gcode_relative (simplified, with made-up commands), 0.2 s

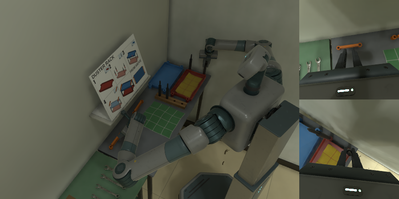R 672 -510 111, 20 -21 -96, -72 -69 0, 18. L 583 380 95, 49 19 -85, 35 -93 0, 20. Base. Camera -320 914 1474, 53 -45 -72, -66 -75 -1

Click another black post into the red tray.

T1 G91 G1 X-0.2 Y0.3 Z-0.5 A0.0 B0.0 C0.0 S0.0
